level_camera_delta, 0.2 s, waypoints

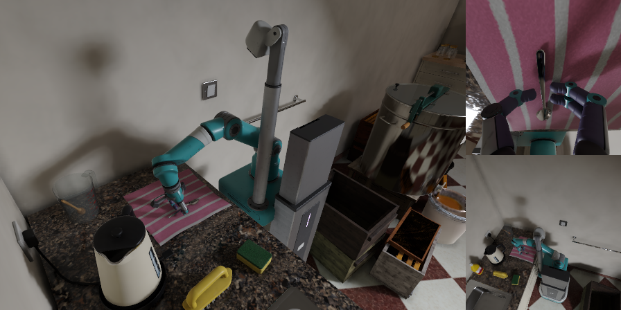R -168 738 713, 13 98 12, -68 0 73, 17, tips 0 -16 108, 10 15 109, -10 15 109. Camera 744, 2 56 83, 100 -4 0

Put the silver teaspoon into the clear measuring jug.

R500503500500500500501t500499500i500500499m500500499
